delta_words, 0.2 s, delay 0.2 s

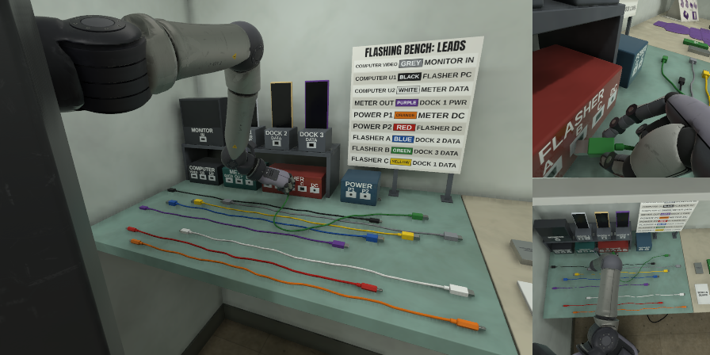R 47 328 835, 29 78 55, 91 -4 -42, 0, tips 11 31 104, 22 50 105, 6 38 53, -8 36 47. Base. Camera 362, -2 33 95, 100 5 0

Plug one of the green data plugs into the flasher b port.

R right 2 away 9 tipaway 0 close 1t509517493i496480490m500500499r500501500
